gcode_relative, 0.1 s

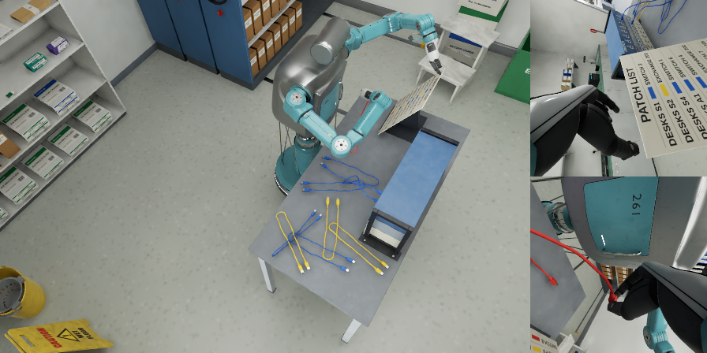R 320 93 1069, 6 72 -69, -100 8 -1, 1, tips 15 36 124, 16 60 125, 7 45 62. L 539 326 1181, 50 27 -82, -48 88 0, 46, tips 15 -5 124, 15 -88 126, 6 -44 74. Base. Camera 739 -1249 2526, -36 39 -85, 82 57 -9

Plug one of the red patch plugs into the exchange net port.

T1 G91 G1 X-0.1 Y-7.2 Z22.1 A-0.2 B0.2 C-1.4 S0.0
T2 G91 G1 X0.0 Y0.0 Z0.0 A0.0 B0.0 C0.0 S45.6
